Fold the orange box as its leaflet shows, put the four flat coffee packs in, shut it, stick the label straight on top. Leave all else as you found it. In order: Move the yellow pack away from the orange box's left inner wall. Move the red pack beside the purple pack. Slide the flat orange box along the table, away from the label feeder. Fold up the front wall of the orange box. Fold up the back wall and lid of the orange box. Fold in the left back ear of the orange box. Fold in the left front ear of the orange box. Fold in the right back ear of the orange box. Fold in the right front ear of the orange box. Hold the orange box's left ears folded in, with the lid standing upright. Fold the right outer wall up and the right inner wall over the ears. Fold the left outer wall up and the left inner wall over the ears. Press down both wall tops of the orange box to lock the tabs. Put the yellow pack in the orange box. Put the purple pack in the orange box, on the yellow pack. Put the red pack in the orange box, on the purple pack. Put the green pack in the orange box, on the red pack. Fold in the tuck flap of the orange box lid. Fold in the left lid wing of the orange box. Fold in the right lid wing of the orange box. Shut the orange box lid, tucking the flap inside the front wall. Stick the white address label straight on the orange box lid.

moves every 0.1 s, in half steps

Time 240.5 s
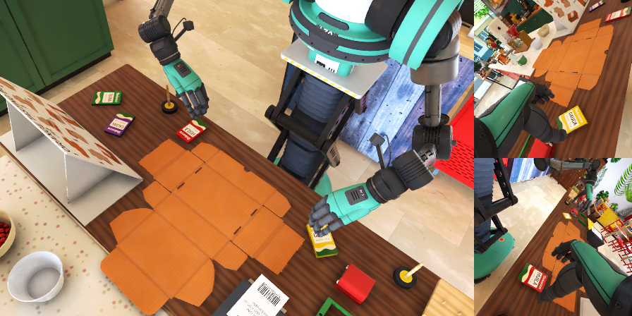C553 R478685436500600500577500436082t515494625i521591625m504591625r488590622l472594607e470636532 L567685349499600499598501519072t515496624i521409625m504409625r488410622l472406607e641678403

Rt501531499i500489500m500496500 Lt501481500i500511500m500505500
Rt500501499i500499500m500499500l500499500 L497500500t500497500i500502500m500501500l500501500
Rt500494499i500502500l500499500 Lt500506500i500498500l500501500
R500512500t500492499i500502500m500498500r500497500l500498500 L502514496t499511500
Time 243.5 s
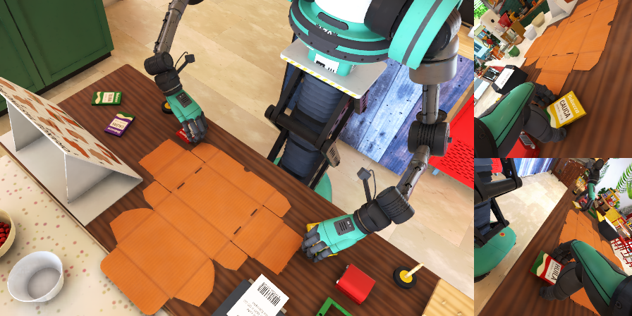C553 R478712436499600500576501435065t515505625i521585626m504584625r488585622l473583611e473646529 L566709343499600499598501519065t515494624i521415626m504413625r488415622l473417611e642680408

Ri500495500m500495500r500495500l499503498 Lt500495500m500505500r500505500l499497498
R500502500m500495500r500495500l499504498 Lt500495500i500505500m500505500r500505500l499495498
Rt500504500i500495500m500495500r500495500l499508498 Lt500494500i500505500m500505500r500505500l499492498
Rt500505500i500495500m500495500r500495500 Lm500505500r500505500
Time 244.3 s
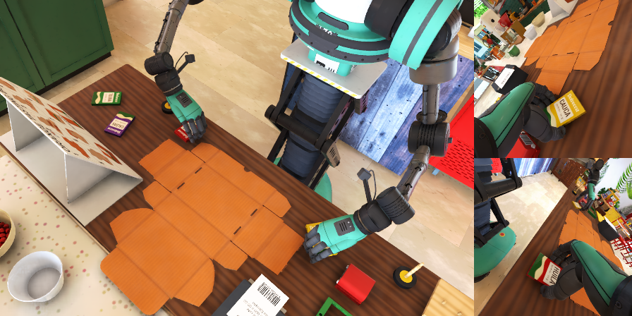C553 R478712436500600500576500435053t515508624i521577626m504575626r488574622l472590609e473646529 L567709343499600500598501519055t515491624i522419626m504423625r488423622l472410609e642680408

Ri500494500m500501500r500501500 Lm500499500
Rt500501500i500494500r500501500 Li500505500m500499500
Ri500497500 Li500505500
Rt500507500i500496499m500498499r500499500
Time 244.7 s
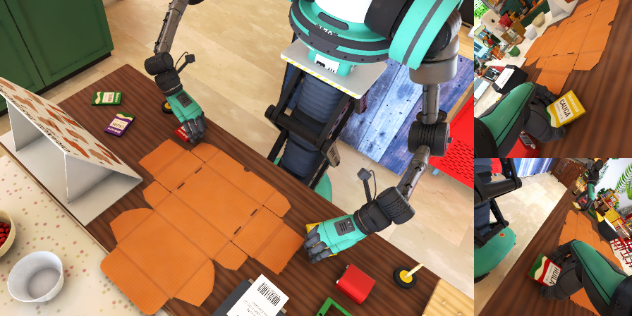C553 R478712436500600500576500435053t515507624i521575626m504576626r488574622l472590609e473646529 L566709343499600499598501519055t515491624i521421626m504422625r488422622l472410609e642680408

Rt501513499i500493498m500497499r500498499
Rt501517499i500491498m500496499
Rr500498499 Li500506499
Rt501517499i500491499m500496500
Lt500495500i500502500m500501500r500501500
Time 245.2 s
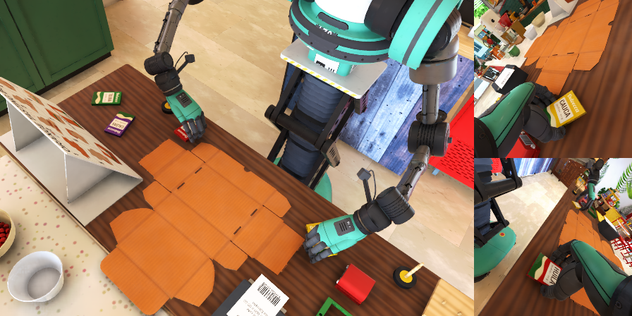C553 R478712436500600500576500435050t515509624i521574625m504574625r488573621l472590609e473646529 L566709343499600499598501519053t515491624i521424625m504422625r488422622l472410609e642680408

Rr500499500 Lt500489500i500502500m500503500
Lt500484499i500505499m500504499r500502500
Lt500484499i499506499m500504499
Lt501484498i499508499m500505499r500502500
Lr500503499
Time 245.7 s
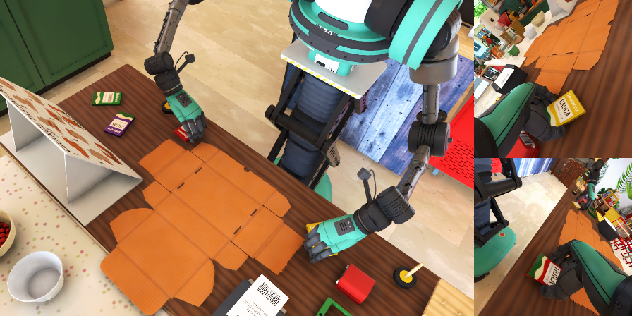C553 R478712436500600500576500435050t515509624i521573626m504574625r488573621l472590609e473646529 L567709343500600500598500519050t515489624i521423625m504423625r487423622l472410609e642680408

Li500508499
hold
hold
R488478494 L503488500e496502501
R472456486 L504472502502498499500
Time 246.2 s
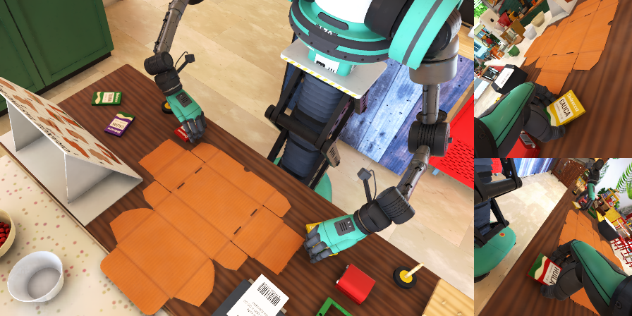C553 R477711436500600500576500435050t515509624i521574626m504574626r488573621l472590609e473646529 L567709343500600500598500519050t516489624i521424625m504423625r487424621l472410609e642680408

R448458475 L514466502500488500500
R430480468 L526474505500478500500
R420496465t500516499i500490498m500495498 L534488509500472500500
R419498464 L537494509500470500500t499484498r500501500
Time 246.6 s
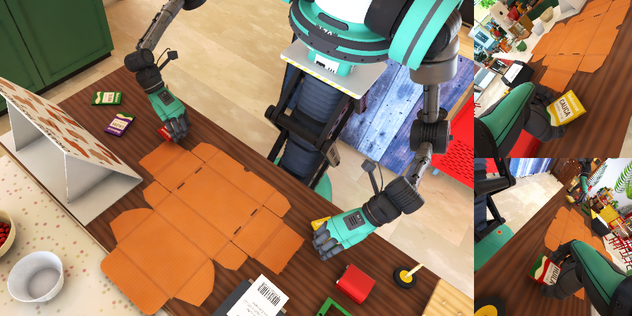C553 R464706430500600500576500435050t515509624i521574626m504574626r488574621l472590609e471648521 L571704344500600500595501531050t516488624i521424625m504423625r487424621l472410609e644681412

R419500464 L539500508499470498500
R419500464 L539500508499470498500
R419500464498500501500 L537502509502470499500
R422502464 L536504510502470499500
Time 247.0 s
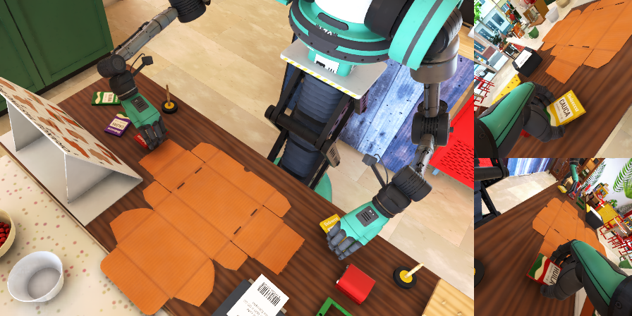C553 R448705423500600500576500435050t515509624i521573626m504574625r488573621l472590609e470649506 L579704346500600500586500551050t515488624i521423625m504423625r487423621l472410609e648682420

R433518468 L530514507500476500500
R448534475 L522524506500482500500
R470536487 L512526503
R489526496 L504522502
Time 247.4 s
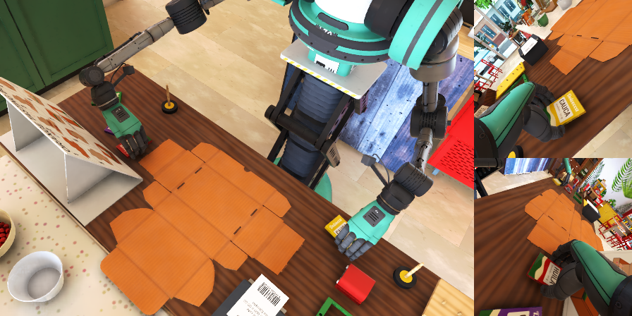C553 R437710417500600500577500436050t515509624i521573626m504574625r488573621l472590609e472647489 L584708347500600500579500562050t515488624i521423625m504423625r487423621l472410609e649683427

L501512502
L500504503
R498506501
hold
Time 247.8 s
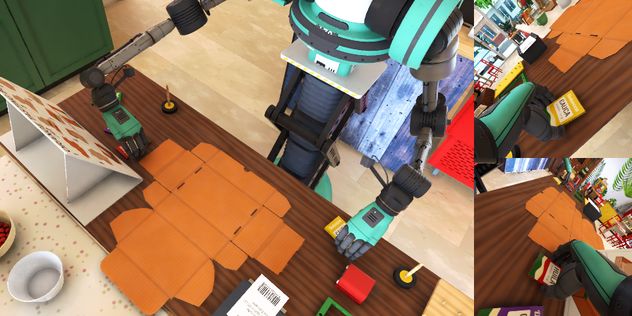C553 R437711417499600500576501436050t515509624i521573626m504574625r488573621l472590609e472647489 L584709347500600500579500562050t515488624i521423625m504423625r487423621l472410609e649683427

hold
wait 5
Rt500508499i500495499m500498499 L497502500t500492500i500504500m500502500r500501500
Rt501500500i500499500m500499500r500499500 Lt500499500i500501500m500501500r500501500
Rt500499500i500501500m500501500r500501500l500501500 Lt500501500i500499500m500499500r500499500l500499500
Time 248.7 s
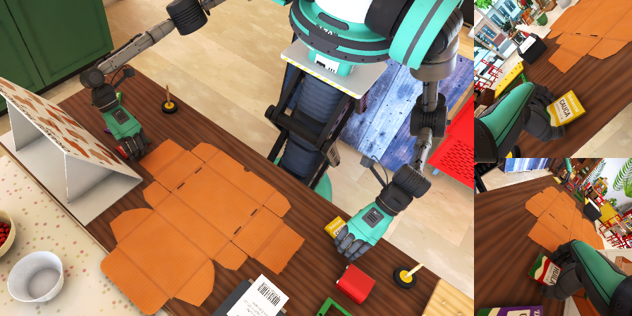C553 R437711417499600500576501436051t515508624i521574625m504574625r488573621l472590609e472647489 L584709347500600500579501561051t515490624i521424625m504423625r487423621l472410609e649683427

Rt500499500i500502500m500502500r500502500l500502499 L499502498t500501500i500498500m500498500r500498500l500498499
Rt500498500i500503500m500503500r500503500l500503499 Lt500501500i500497500m500497500r500497500l500497499
Rt500497500i500503500m500503500r500504500l500504499 Lt500502500i500496500m500496500r500496500l500496499
Rt500493500i500512500m500511500r500512500l499507497 Lt500505500i500489500m500490500r500491500l499493497
